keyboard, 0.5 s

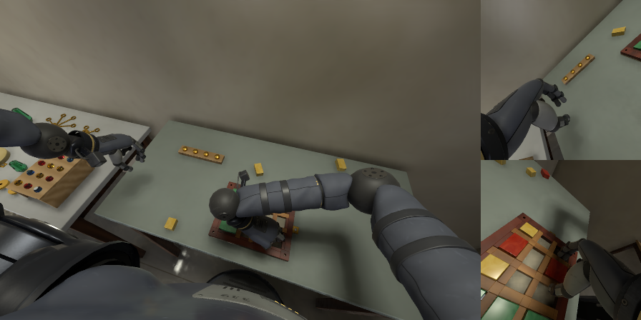R 71 598 167, 1 100 2, 96 0 -28, 63, tips 15 8 124, 24 85 125, 6 85 125, -10 41 64, -22 39 58. L -333 470 344, 0 100 0, -44 0 -90, 25, tips 15 -27 125, 24 -67 125, 6 -67 125, -10 -40 66, -21 -39 60. Base. Camera 634, 0 80 60, 100 0 0

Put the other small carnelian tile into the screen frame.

R> d5 r19 w1 k1 x1 ring 0 1 0
